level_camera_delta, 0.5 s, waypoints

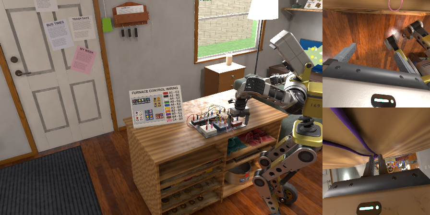R 660 968 1939, -61 57 -55, 67 0 -75, 13. L 459 820 1328, 0 100 0, 97 0 26, 110. Base. Camera 990, -2 45 89, 100 5 0

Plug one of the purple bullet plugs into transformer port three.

R500504500500500500500 L500500500 B500500500
